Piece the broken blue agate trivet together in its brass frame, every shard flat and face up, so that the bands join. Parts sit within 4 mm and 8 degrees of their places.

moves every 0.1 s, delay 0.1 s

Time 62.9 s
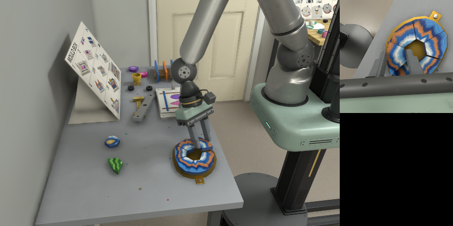C536 R526647415527591470425500433038e553519462

R500500500500500500500
hold
R500501500
R499503500
R499504500
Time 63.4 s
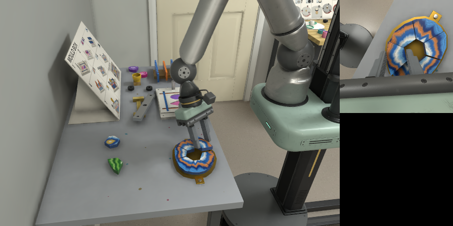C536 R526647415527591470426500433038e553519462

R500505500
R500505500
R500506500
R500505500
R500505500
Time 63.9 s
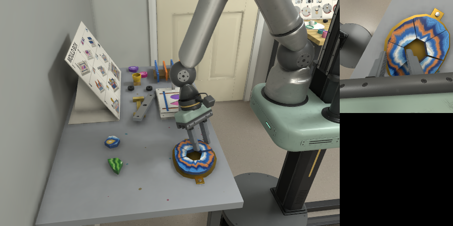C536 R526649415527591470426500433038e551521462

R500504500
R500503500
hold
hold
R500500500
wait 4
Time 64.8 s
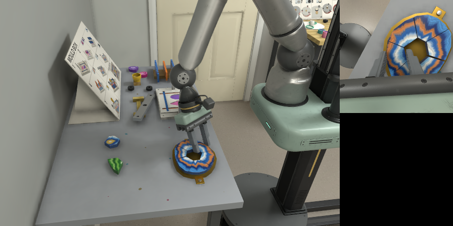C536 R526651415527591470426500433038e550521462

hold
R500500500500500500510
R500500500500500500505
R500499500
hold
R500497500
R500493500
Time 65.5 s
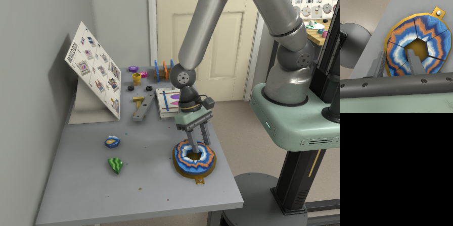C536 R526651415527591470426500433043e550521462

R497490501500500502500
R490488502501500505500
R478487504503500510500
R464487505504500516500
R452488507506499518514
